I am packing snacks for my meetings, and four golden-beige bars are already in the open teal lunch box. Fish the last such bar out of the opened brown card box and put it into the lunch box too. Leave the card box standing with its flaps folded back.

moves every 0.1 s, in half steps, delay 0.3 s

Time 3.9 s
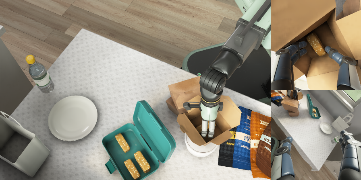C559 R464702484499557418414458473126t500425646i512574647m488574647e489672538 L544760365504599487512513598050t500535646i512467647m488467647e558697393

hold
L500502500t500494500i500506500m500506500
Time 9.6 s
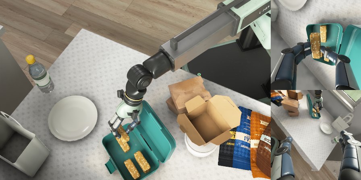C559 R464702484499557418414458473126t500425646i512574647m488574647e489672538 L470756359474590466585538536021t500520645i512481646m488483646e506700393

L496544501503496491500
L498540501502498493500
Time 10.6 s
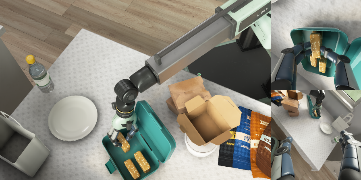C559 R464702484499557418414458473126t500425646i512574647m488574647e489672538 L469772358487594470587526542021t500520645i512481646m488483646e498711390

hold
L500500500t500495498i500504499m500504498
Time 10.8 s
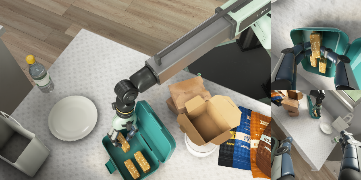C559 R464702484499557418414458473126t500425646i512574647m488574647e489672538 L469772358487594470587526542021t500520645i512481646m488483646e498711390

Lt500499500i500501500m500501500
L500494500t500502500i500498500m500498500
L500484500t500504500i500496500m500496500
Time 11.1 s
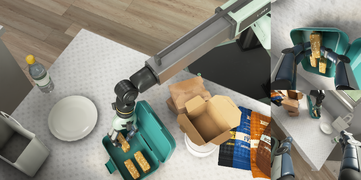C559 R464702484499557418414458473126t500425646i512574647m488574647e489672538 L469772358487594470587526542021t500520645i512481646m488483646e498711390

L498468499497500503500t500511500i500489500m500489500
L496456495496500507500t500519500i500482500m500481501
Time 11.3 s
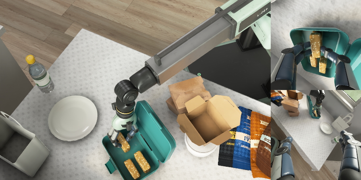C559 R464702484499557418414458473126t500425646i512574647m488574647e489672538 L469772358487594470587526542023t500521646i512480646m488482646e498711390

L490442488493502512500t500515500i500486500
L486428483491502517500
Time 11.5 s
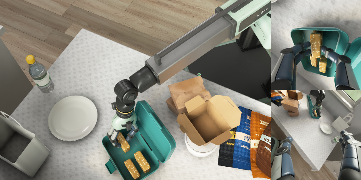C559 R464702484499557418414458473126t500425646i512574647m488574647e489672538 L469770358486594470587526542030t500525645i512476646m488478646e498709390

L481418481485504526500t500502500m500496500
L481412479483504532500
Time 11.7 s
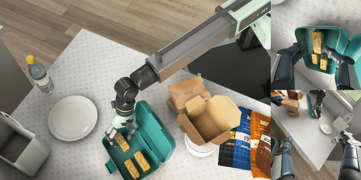C559 R464702484499557418414458473126t500425646i512574647m488574647e489672538 L468765356482593468586531541057t500538646i512464647m488464647e499706390

L486402483478504538500
L495392491479504542500
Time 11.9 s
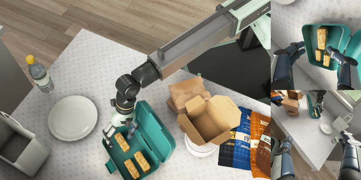C559 R464702484499557418414458473126t500425646i512574647m488574647e489672538 L466760355477591465585536539059t500539645i512463646m488462647e501702390

L517382507479506540500
L537378526482506537500
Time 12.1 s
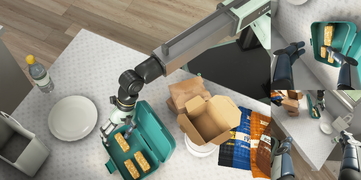C559 R464702484499557418414458473126t500425646i512574647m488574647e489672538 L464750353465584459580550535059t500539646i512462646m488462647e505698392

L557380543485504532500
L570386556489504526500
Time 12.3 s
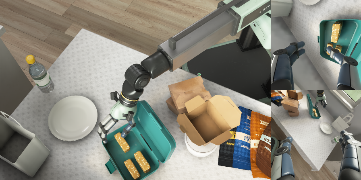C559 R464702484499557418414458473126t500425646i512574647m488574647e489672538 L465740353455577455574561530059t500539646i512462646m488462647e511693394

L578394562491504526500
L583404565493504523500
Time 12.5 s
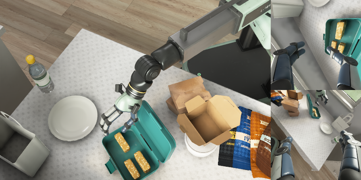C559 R464702484499557418414458473126t500425646i512574647m488574647e489672538 L470729357448571452568568527059t500539646i512462646m488462647e520688399

L580416563494504521500
L571428555495502518500
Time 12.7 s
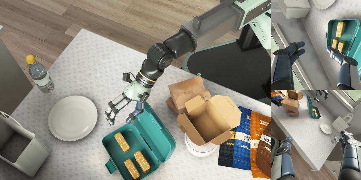C559 R464702484499556418414458473126t500425646i512574647m488574647e489672538 L475722361444567452565572525059t500539646i512462646m488462647e529683405

L553444542
L536462529498502507500
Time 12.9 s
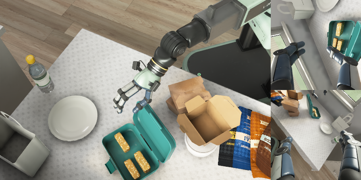C559 R464702484499556418414458473126t500425646i512574647m488574647e489672538 L482715367439562451560577522059t500539646i512462646m488462647e539680411

L519480515
L509492508
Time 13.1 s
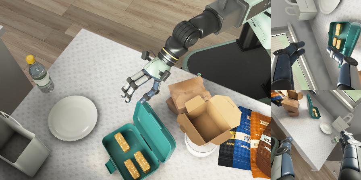C559 R464702484499556417414458473126t500425646i512574647m488574647e489672538 L487710371436559451557580521059t500539646i512462646m488462647e546677416

L502496501501500502500
hold
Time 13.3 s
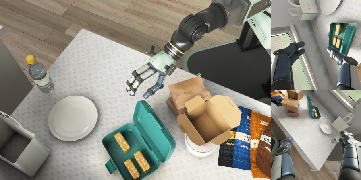C559 R464702484499557418414458473126t500425646i512574647m488574647e489672538 L489707373435558451556580521059t500539646i512462646m488462647e548676417

L500498500
hold
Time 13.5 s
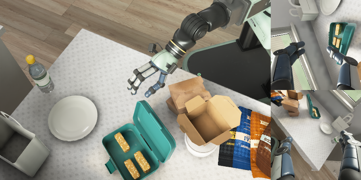C559 R464702484499557418414458473126t500425646i512574647m488574647e489672538 L489707373435558451556581520059t500539646i512462646m488462647e549676418

hold
hold
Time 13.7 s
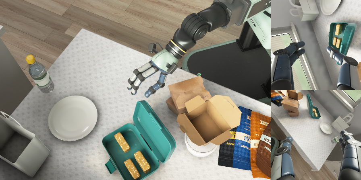C559 R464702484499557418414458473126t500425646i512574647m488574647e489672538 L489707373434557451555581521059t500539646i512462646m488462647e549676417

hold
hold
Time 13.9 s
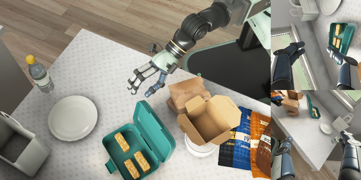C559 R464702484499557418414458473126t500425646i512574647m488574647e489672538 L489707373434557451555581521059t500539646i512462646m488462647e549676417

hold
hold
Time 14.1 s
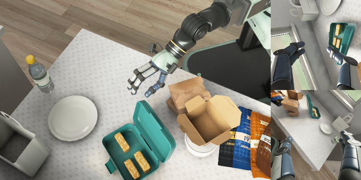C559 R464702484499557418414458473126t500425646i512574647m488574647e489672538 L489707373434557451555581521059t500539646i512462646m488462647e549676417

hold
hold
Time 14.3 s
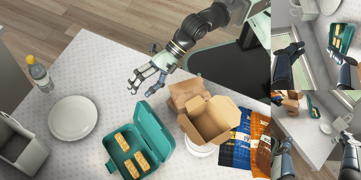C559 R464702484499557418414458473126t500425646i512574647m488574647e489672538 L489707373434557451555581521059t500539646i512462646m488462647e549676417

done
